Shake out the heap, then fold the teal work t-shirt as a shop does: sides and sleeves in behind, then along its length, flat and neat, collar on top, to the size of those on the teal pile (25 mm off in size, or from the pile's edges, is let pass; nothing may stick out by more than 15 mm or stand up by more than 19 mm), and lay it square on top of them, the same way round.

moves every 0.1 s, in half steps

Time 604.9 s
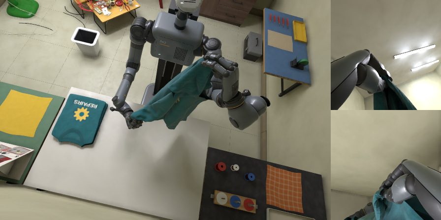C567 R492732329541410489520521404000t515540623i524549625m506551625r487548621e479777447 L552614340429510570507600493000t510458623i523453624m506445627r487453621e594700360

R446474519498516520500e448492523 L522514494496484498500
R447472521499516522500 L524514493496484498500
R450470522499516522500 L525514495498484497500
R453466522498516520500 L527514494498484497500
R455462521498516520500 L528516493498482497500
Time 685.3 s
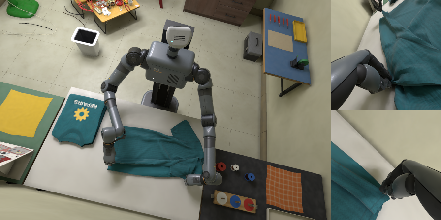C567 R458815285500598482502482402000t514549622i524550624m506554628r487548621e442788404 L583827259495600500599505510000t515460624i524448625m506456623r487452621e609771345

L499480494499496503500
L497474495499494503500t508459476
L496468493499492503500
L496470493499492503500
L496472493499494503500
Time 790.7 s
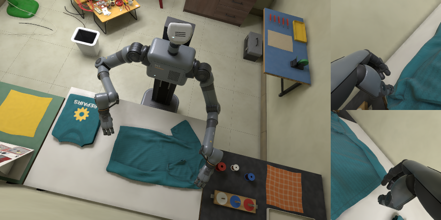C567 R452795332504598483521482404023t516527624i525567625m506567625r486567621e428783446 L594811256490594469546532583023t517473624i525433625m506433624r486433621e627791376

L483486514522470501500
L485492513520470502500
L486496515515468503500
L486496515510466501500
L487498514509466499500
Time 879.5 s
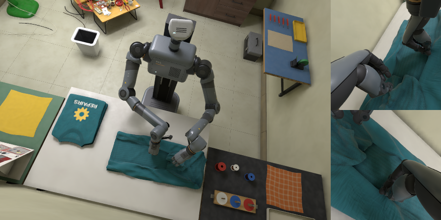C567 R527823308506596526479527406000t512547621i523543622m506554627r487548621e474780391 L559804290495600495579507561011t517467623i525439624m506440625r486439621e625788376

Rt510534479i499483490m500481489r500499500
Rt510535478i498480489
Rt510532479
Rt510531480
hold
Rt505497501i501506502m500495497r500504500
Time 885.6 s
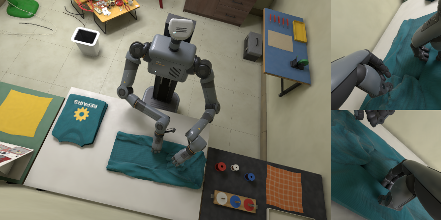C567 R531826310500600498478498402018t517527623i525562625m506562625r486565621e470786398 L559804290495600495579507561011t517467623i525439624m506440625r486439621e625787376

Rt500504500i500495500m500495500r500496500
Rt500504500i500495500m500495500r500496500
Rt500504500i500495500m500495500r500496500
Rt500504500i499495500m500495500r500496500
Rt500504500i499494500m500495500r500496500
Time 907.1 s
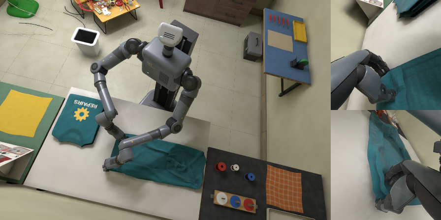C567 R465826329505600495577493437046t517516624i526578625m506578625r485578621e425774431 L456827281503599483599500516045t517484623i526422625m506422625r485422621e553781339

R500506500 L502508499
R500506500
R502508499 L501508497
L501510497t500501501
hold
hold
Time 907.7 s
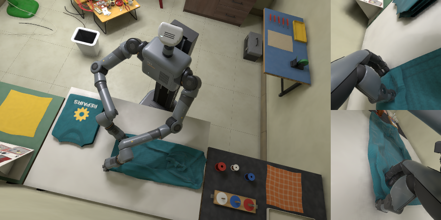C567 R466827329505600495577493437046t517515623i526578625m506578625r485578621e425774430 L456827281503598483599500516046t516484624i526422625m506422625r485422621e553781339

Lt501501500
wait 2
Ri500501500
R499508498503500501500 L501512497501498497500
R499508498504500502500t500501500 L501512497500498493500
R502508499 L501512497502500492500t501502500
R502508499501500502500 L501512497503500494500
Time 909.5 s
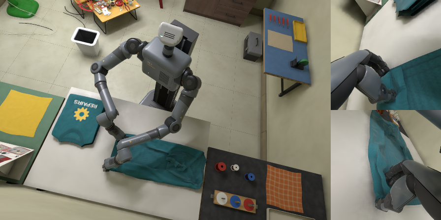C567 R466827328502600497577496436046t517516624i526578625m506578625r485578621e425773429 L456827281507598484599495516046t517485624i526422625m506422625r485422621e551780339

R500510500
Rt500506499i500495500m500495500r500495500 Lt500495500i500505500m500506500r501506500
hold
R501508497m500495500r500495500 L503512498500498496500t500495500m500506500r501506500
R501508497501500497500t500504500i500495500m500495500r500495500 L506510499501498495500t500496500i500505500m500506500r501506500
R502508499t500504500m500495500r500495500 Lt500496500i500505500m500506500r501506500
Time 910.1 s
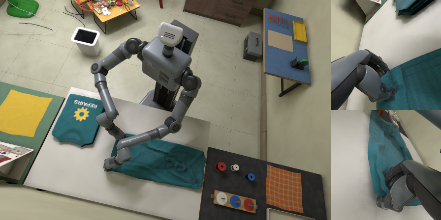C567 R466827328503600497577495437034t517521624i526573625m506571625r485571621e425773429 L456827281509598484598494517033t517479624i526427625m506431625r485431621e550780338

R502508499i500495500m500495500r500495500 Lt500496500i500505500m500506500r501506499
R502508499499500498500t500505500i500495500m500495500r500495500 L504510500500500496500t500495500i500505500m500506500r501506499
Ri500495500m500495500r500495500 L506510499t500495500i500505500m500506500r501506500
R499510498t500505500i499495500m500495500r500495500 Lt500495500i500505500m500506500
R501510497t500506500i499494500m500495500r500495500 L503510498502500496500t500494499i500505500m500506499r500505500
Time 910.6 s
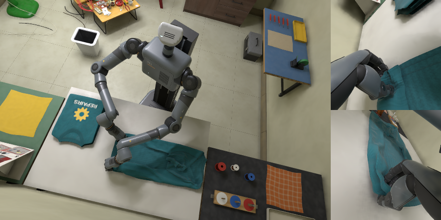C567 R466827328504600496577494437024t517525624i525567625m506564625r486563621e425774429 L457827281510598484598493517019t517473624i525435625m506440625r486440621e551780338

R503508498i499494500m500495500r500495500 L503510498t500494499i500504500m500506499r500505500
R502508499499500498500t500506500i499493500m500494500r500495500 L503510498502498496500t500495500i500504500m500506500r500505500
Rt501506500i499493500m500494500r500495500 L506510499t500496500i500504500m500505500r500505500
R497510499t501506500i499492500m500494500r500495500 L504510500500500496500t500495500i500504500m500505500r500506500
R499510498502500499500t500506500i499492499m500494500r500495500 L504510500t500494500i500503501m500506500r500506500
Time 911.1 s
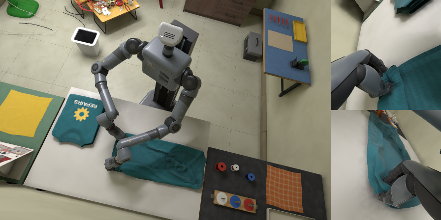C567 R467827327505600495577492437009t517532624i525559626m506556625r487555621e425774429 L458827281512598484598491517007t516468624i524442624m506447625r487448621e550779338

R499510498t500507500i500496499m500494500r500495500 Lt500494500i500503501m500506500r500505500
R498510501500500500500t500508499m500494499r500495500 L503510498t500492499i500504500
R497510502t501506499i500497499r500495500 Lt501496499i499506500m500504498
Rt502520493i499487496m500494497 Li499506500
R497508499t505535484i498478491m500489494 Li499507499
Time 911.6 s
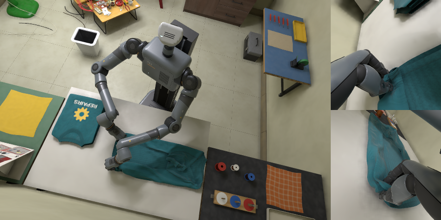C567 R467827327506600494577492437003t516535625i524556625m506553626r487549621e426774430 L458827281512598484598491517004t516469625i524447626m506449626r487452621e550779338

Rt507544475i498473487m500485492r500499500 L503512498501498497500t501485496i499507497m500506497
R497510499 L503510498t504469489i499514493m500510495
Ri498474487 Lt506457479i498521489m500514492
R498510501 L502510496502500499500t507455476i498523487m500516491
Rt508544476
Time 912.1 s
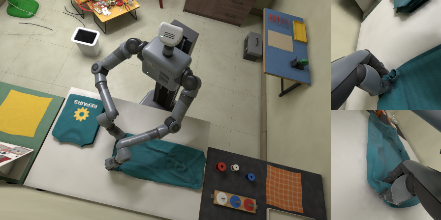C567 R467827327506600494577492437001t515536624i524555625m506554626r487548621e426774430 L458827281513598485598490518000t515465624i524449625m506449626r487452621e550779338

hold
Rm500484491
Rt508544475
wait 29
R497502502 L499502498
R496494500 L499494498
R494484501i498474487 L495482499
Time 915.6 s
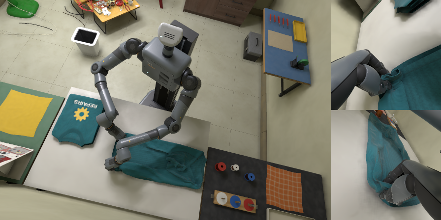C567 R467826327506600495577492437001t515536624i524555625m506554626r487548621e425774430 L458826281514598485598489518000t514464624i524449624m506448627r487452621e550779338

R493472504 L493472500i498523488
R493468504 L492468502
R493470504 L490470503t509458477
R493470504 L487470501
R492472502 L487472501i498523488
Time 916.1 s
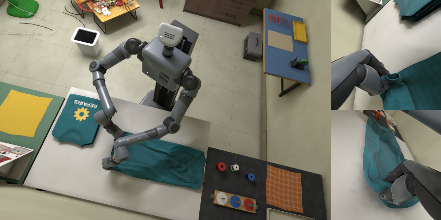C567 R465817328506600494577492437001t515536624i524554625m506554626r487548621e423771431 L455818281513598485598489518000t514464624i524450624m506447627r487452621e548776337

R492480502 L489478502
R495486503 L493484500
hold
L498498501
hold
L500500500
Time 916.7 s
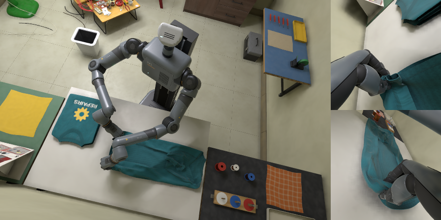C567 R464815329506600495577492437001t515536624i524554625m506554626r487548621e422770431 L453815281513598485598489518000t514464624i524450624m506447627r487452621e546774337

hold
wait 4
R493490504 L493490504499502503500
R485480506 L482482505497502506500
R474472508499498498500 L473472509495502512500
R467468510 L468466512495502515500
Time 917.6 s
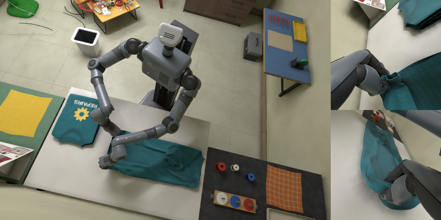C567 R461811330506600494577491437001t515536624i524554625m506554626r487548621e421768433 L450812282508598483598495517000t514464624i524450624m506447627r487452621e546774337

R463466512501500497500 L466464513495502515500
R465466511501500497500 L465464511495502515500
R462466510499500498500 L464466509494502513500
R462466510 L464466509495502515500m500519489
R463468512499500498500 L465468511496502514500
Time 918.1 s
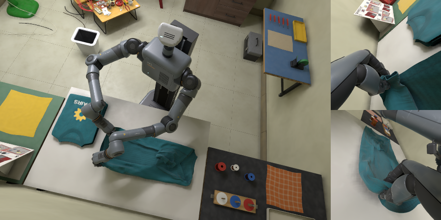C567 R452803332508599494577490437001t515536624i524554625m506554626r487548621e418764436 L441803284496598478599507515000t513462623i524450624m506446628r487452621e543773338

R462466510 L463468512496502514500
R460468511499500498500 L463468512495502515500
R460468511 L462468510495502515500t510459477
R459470512499502498500e491480512 L462468510495502515500
R460468511 L462470510495502515500
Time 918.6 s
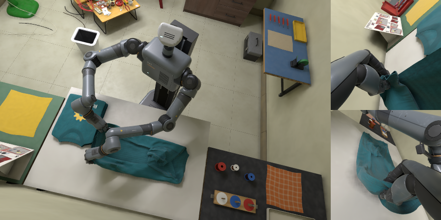C567 R440793335510599492577487437001t515536624i524554625m506554626r487548621e416760440 L429793288481595474597522513000t512462623i524450624m506446628r487452621e539771339

R459468512499502498500 L462472510494502513500
R458472511 L460470511495502512500e486484499
R458472511499500498500 L460470511496504514500e490478494
R459472512499500498500 L462472510496504516500e489484497
R459470512499502498500 L460472511496502516500e487484501
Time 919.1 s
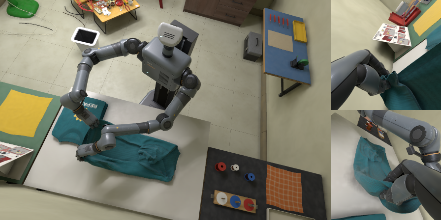C567 R428785339511599491576485437001t515536624i524554625m506554626r487548621e414756442 L417785290469590471593535509000t512462623i524450624m506446628r487452621e535767339

R456472511499502498500 L459474512495502515500e484480500
R456474511499502498500 L459474512495502515500e481482504
R459476512499502498500 L460476511496502514500
R467480510499500498500 L470482508497502511500
R478486506 L479486507498502508500
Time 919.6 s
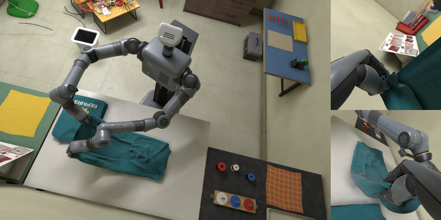C567 R418779341513599489575483435001t515536624i524554625m506554626r487548621e413753443 L407779293458585468589546506000t512462623i524451624m506446628r487452621e530763341

R489494502 L490494503
L497498499499500503500
hold
hold
L501498502
hold
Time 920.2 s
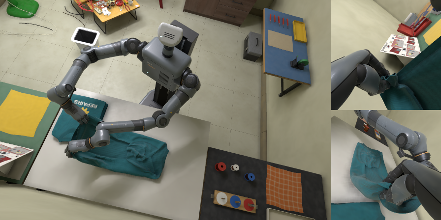C567 R415777342513599489575483436001t515536624i524554625m506554626r487548621e413752443 L405777294455583468587549505000t512462623i524451624m506446628r487452621e529763342

hold
hold
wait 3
R513488499 L512488497499502498500
R528474496 L527476494501502497500
R541464490500498500500 L542464489501502495500
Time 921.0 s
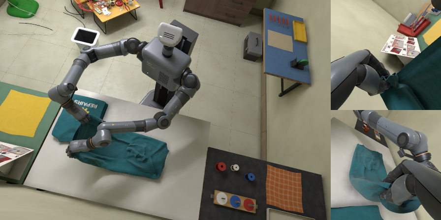C567 R419774341513599489575483436001t515536624i524554625m506554626r487548621e413752443 L408774293456584468588547505000t512462623i524451624m506446628r487452621e532763340

R551460489500496500500 L551460489
R555462487500496500500 L553460488500502496500
R553464488500496500500 L550464487501502495500
R551470489500496500500e500484488 L550468487501502495500
R551472489500496500500 L551472489500502493500
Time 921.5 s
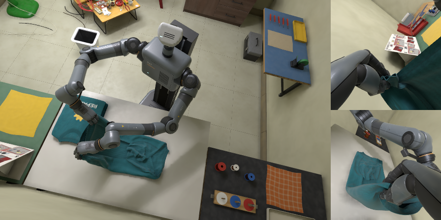C567 R434765338513599490577484439001t515536624i524554625m506554626r487548621e413749439 L423765289460586469590543504000t512462623i524451624m506446628r487452621e542762333

R551476489500496500500 L550474490500502493500
R552478491501496502500 L549478488501502495500
R550482490501496502500 L549482488501502495500
R550484490500496500500 L549484488501502495500
R548488491500496500500 L547486489501504495500
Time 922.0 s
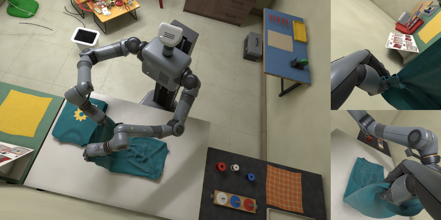C567 R447759335512599491580485442001t515536624i524554625m506554626r487548621e414747434 L436759286464589471592538502000t512462623i524451624m506446628r487452621e551762328

R547488489 L547488489501504495500i498523488
R547490489500496500500 L547490489500502493500
R547494489500496500500 L546492488500502493500
R547496489500496500500 L544494489501502495500
R545496490500496500500 L545496490501502495500
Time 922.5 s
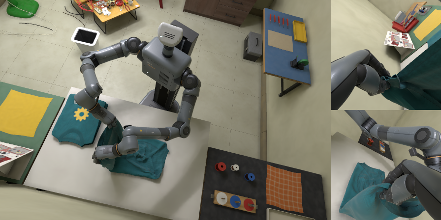C567 R460757331512599492582485444001t515536624i524554625m506554626r487548621e416746428 L449757283468591472594533501000t512462623i524451624m506446628r487452621e560761326

R545498490501496502500 L545498490500502496500
R545500490501496502500 L544498489500502496500
R545504490502496503500 L544504489500504496500
R545510490501496506500e509486476 L542510489501506497500
R545516490502494508500e511488475 L542518489502508499500
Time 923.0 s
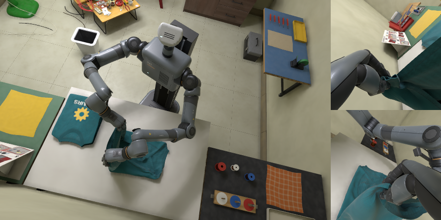C567 R471759329509599493584489447001t515536624i524554625m506554626r487548621e419745421 L460758280470592473595530498000t512462623i524451624m506446628r487452621e569762325

R542522489504494507500e515498473 L542524489500508500500
R542532489504494507500e516504475 L541530490500506500500
R541536490505496509500e517506474 L541536490500506500500
R541538490505496509500 L541540490499506498500
R541542490504494507500 L538542490501508497500
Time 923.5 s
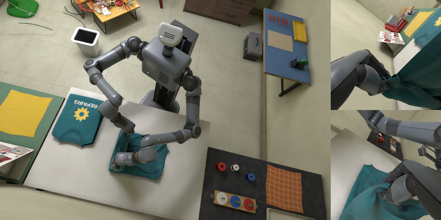C567 R484768326501600499587498452001t516536624i524554625m506554626r487548621e424746413 L473768277469592475595530491000t512462623i524451624m506446628r487452621e579767327

R541546490504494507500 L538542490502508499500
R541546490504496507500 L538544490500506500500
R541544490502496508500 L541544490499506498500
R541542490502494508500 L541544490499506498500
R541540490504494507500 L539540491500506500500
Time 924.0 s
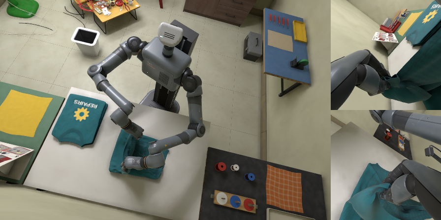C567 R495781323494600502590506456001t516536624i524554625m506553626r487548621e430749406 L484781274467592477594530485000t512462623i524451624m506446628r487452621e587771330

R541538490504494507500 L538538490500506500500
R539536491503496505500 L540536489500506500500
R539536491501496506500 L539536491501506497500
R539536491501496506500 L539536491501506497500
R539536491501494506500 L539536491500504500500
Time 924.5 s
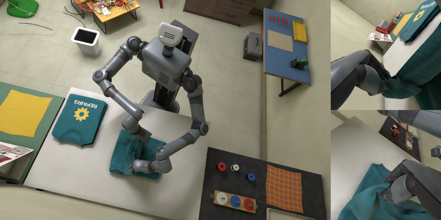C567 R505791321488599505591513460001t516536624i524554625m506553626r487548621e438751399 L494791272467592479594529480000t512462623i524451624m506446628r487452621e594774333

R539536491501494506500 L539536491500504500500
R541536490501496506500 L538536490500506500500
R541536490503496505500 L538538490500506500500
R539538491503496505500 L538536490500504500500
R537536492501496506500 L539536491500504500500
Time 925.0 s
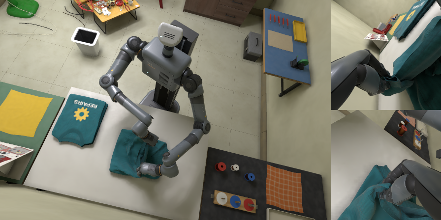C567 R516802318482598507592519465001t516536624i524554625m506553625r487548621e448753393 L505801269465592481592530476000t512462623i524451624m506446628r487452621e598777336

R537536492501494506500e536500482 L537536492499504498500
R529528495m500484492 L528528493499504498500
R520518495501498502500 L519518496
R509510499 L509510499
hold
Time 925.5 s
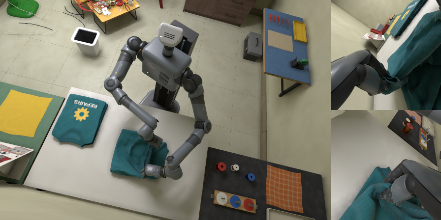C567 R522807317479598507592522468001t516536624i524554625m506553626r487548621e455753389 L511807268465592481592529474000t512462623i524451624m506446628r487452621e601778338

hold
hold
L500498500500502500500
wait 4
L500500500
hold
hold
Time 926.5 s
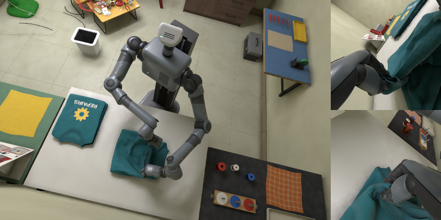C567 R522807317479598507592522468001t516536624i524554625m506553626r487548621e455753390 L511807268465592482592529473000t512462623i524451624m506446628r487452621e600778338

hold
L498500501 B500500501
R496500500 L494500501 B500500503
R494500501501502502500 L489500502 B500500507
R492500502 L488500503500502500500 B500500511
R489500502500502500500 L486500504500504500500 B500500515
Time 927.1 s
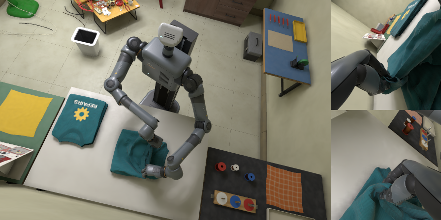C567 R522807317479597507592522468001t516536624i524554625m506553626r487548621e455753388 L511807268465592481592529474000t512462623i524451624m506446628r487452621e601778339

R485500502500504500500 L480498502500504500500 B500500518
R479498503500504500500 L472498504500504500500 B500500520
R472498504500506500500 L465500507500506500500 B500500520
R468500505500508500500 L457500506500508500500 B500500520
R466500506500508500500 L454500508500508500500 B500500520
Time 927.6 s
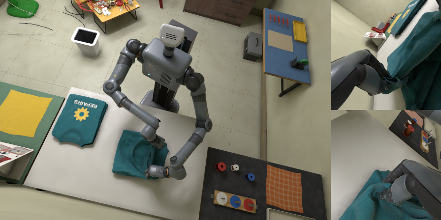C567 R525807316479598506593522470001t516536624i524554625m506553626r487548621e454754385 L516807267466592481593530476000t512462623i524451624m506446628r487452621e602778340

R468500505500506500500 L454498508500508500500 B500500519
R471500505500506500500 L457498506500506500500 B500500517
R471500505500506500500 L459498505500506500500 B500500514
R472500504501506502500 L462500506500506500500 B500500511
R476500502501506502500 L466500506498506501500 B500500507
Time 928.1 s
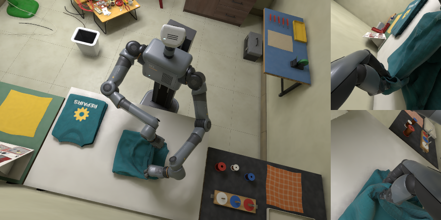C567 R525807316478597506593523470001t516536624i524554625m506553626r487548621e451755382 L514807267466592481592530476000t512462623i524451624m506446628r487452621e601778341

R480500502500504500500 L475500505
R484500504500504500500 L480500505500504500500
R488498503 L483498503
R492498502500502500500 L488498503500502500500e496492493
hold
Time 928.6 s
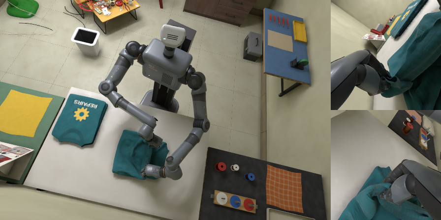C567 R521807317479597507592522467001t516536624i524554625m506553626r487548621e448755384 L510807268465592482592530474000t512462623i524451624m506446628r487452621e598777340

R500500500
hold
hold
hold
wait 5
R506504499501500502500 L506504499501500502500
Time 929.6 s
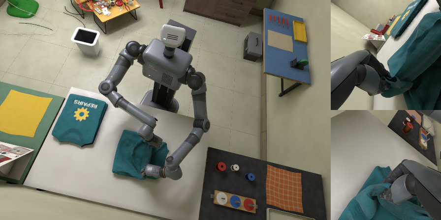C567 R521807317479597507592523467001t516536624i524554625m506553626r487548621e448755384 L510807268465592482592530474000t512462623i524451624m506446628r487452621e598777340

R514508496502500503500 L513508499501502506500
R521512497503500505500 L521514497503502510500
R525514495501498506500 L528518496504502511500
R528516493501498506500 L528518496503504512500
R527518494502500508500 L528518496503504512500
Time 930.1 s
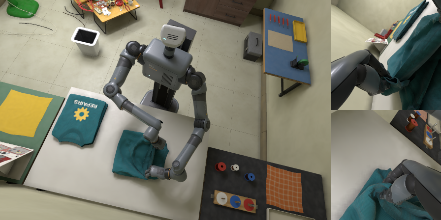C567 R527811315473596509591528469001t516536624i524554625m506553626r487548621e455755380 L516811267456588485588539472000t512462623i524451624m506446628r487452621e600779342

R525518495502500508500 L528518496504502511500
R527518494501498506500 L526518497504502511500
R527518494503498505500 L527520498505504513500
R527518494504500507500 L527520498505504513500
R527518494502500508500 L526520497505504513500
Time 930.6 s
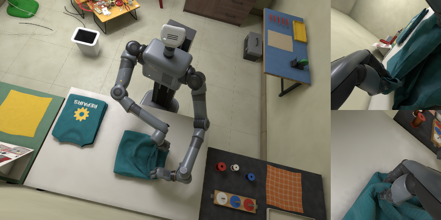C567 R534816313467594512589535470001t516536624i524554625m506553626r487548621e465755377 L523816267445583491581551472000t512462623i524451624m506446628r487452621e599781343

R527518494501500506500 L526520497505504513500
R522522494501500506500 L521522497506502510500
R516522496 L514522496504502507500
R511518498 L508518498
R504514500 L504516500
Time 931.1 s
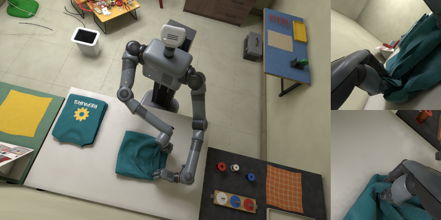C567 R539821312463592513587539471001t516536624i524554625m506553626r487548621e474756376 L527822266439579495577558473000t512462623i524451624m506446628r487452621e596780342

hold
hold
L500500500
hold
R500500500
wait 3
R500502500499500498500 L500502500500498496500
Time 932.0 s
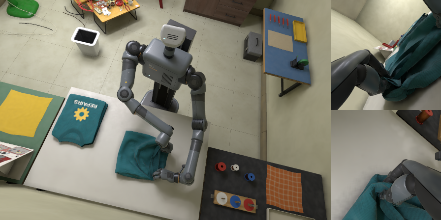C567 R539822312464592512587538470001t516536624i524554625m506553626r487548621e474757376 L528822266439579495577558473000t512462623i524451624m506446628r487452621e596780341

R500504500498500492500 L500502500498496489500
R498504501496500489500 L499504503496494484500
R497504502494500485500 L499504503495492480500
R498506501496500484500 L497504502495490480500
R497506502496500484500 L497506502494490478500
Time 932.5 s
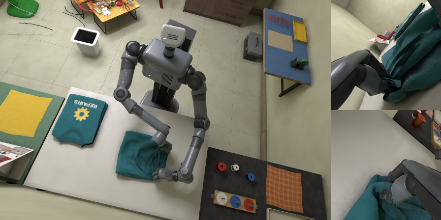C567 R539823312474596509591527469001t516536624i524554625m506553626r487548621e468760378 L528823266452587488586544476000t512462623i524451624m506446628r487452621e601782344

R497508502496500484500 L498508501494490478500
R498508501495500482500 L498506501494490478500e522494501
R498508501495502482500e473514513 L498506501496492477500
R498506501496502484500 L498508501497492479500
R497506499496500489500 L497508499497492483500
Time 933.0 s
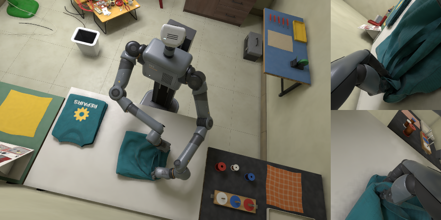C567 R539825313489599504594511467001t515537624i524554625m506554626r487548621e461764381 L527825266472594480595524482000t512462623i524451624m506446628r487452621e605780345

R500506500498500492500 L500510500497494488500
R500504500
hold
R502504499500500500500
hold
hold
